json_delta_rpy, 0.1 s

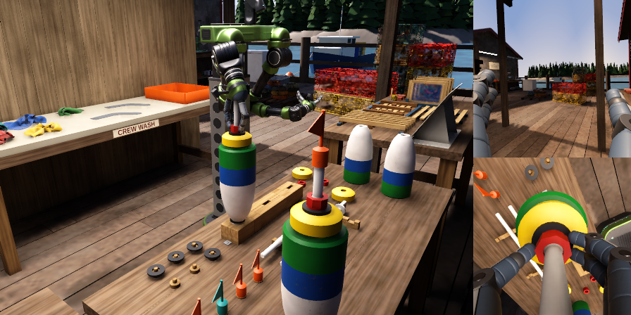R 533 -757 421, -1 0 -100, -93 37 1, 37, tips 0 -28 145, 12 27 147, -12 27 147. L 178 440 312, -39 84 38, 88 46 -12, 126, tips 0 75 145, 12 -74 147, -12 -74 147. Base. Camera 1256 -1664 726, -59 73 -34, 78 62 -1

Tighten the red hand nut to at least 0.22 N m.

{"right": {"rotation": {"roll": 0.0, "pitch": 0.0, "yaw": 12.2}, "grip": 0.37, "thumb": {"thumb_x": 0.0, "thumb_y": -1.0, "thumb_z": 0.0}, "index": {"index_x": 0.0, "index_y": 1.3, "index_z": 0.0}}}
